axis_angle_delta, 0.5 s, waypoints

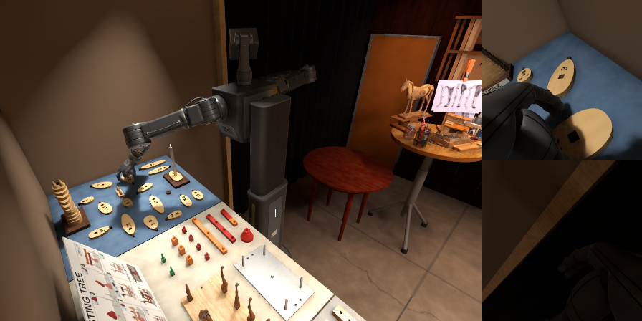R 403 -398 233, 0 0 -100, 98 20 0, 65, tips 12 0 104, 20 78 105, 6 78 106, -8 34 56, -18 33 50. L 521 458 29, 24 -1 -97, -4 -100 0, 69, tips 13 2 104, 20 -80 106, 5 -80 105, -8 -34 56, -18 -33 50. Base. Camera -743 819 789, 61 -61 -51, -71 -70 -2

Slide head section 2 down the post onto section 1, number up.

right position: 0.0 0.0 0.0; gripper: 6.5; thumb: 0.0 0.0 0.0; middle: 0.0 0.0 0.0; ring: 0.0 0.0 0.0; little: -0.1 0.1 -0.1
left position: -0.3 0.1 -1.8; rotation: 0.99 -0.17 0.00 1.8; gripper: 4.8; thumb: 0.0 -1.4 0.0; index: 0.0 1.1 0.0; middle: 0.0 1.2 0.0; ring: 0.0 0.0 0.1; little: 0.0 0.0 0.1
base: 0.0 0.0 0.0
